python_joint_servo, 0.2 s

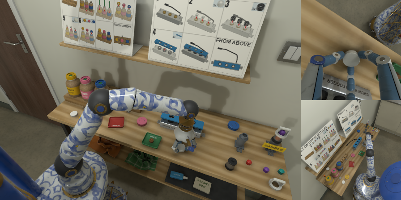R joints 41 29 -24 81 12 73 -156, 335 -425 22, 0 -1 -100, 0 100 -1, 37, tips 0 -26 146, 23 14 146, -23 13 146. Torso joints 313. Base. Camera -172 -458 747, 70 27 -66, 36 -93 0
arm.servo_j([0.709, 0.498, -0.419, 1.409, 0.202, 1.269, -2.715])
arm.gripper.move(0.037)
arm.move_thumb(0.000, -0.026, 0.146)
arm.move_index(0.023, 0.014, 0.146)
arm.move_middle(-0.023, 0.013, 0.146)
torso.move(0.313)
base.move(0.000, 0.000, 0.000)

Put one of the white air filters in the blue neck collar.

arm.servo_j([0.686, 0.450, -0.418, 1.385, 0.179, 1.337, -2.690])
arm.gripper.move(0.022)
arm.move_thumb(0.000, -0.018, 0.144)
arm.move_index(0.014, 0.009, 0.143)
arm.move_middle(-0.015, 0.009, 0.143)
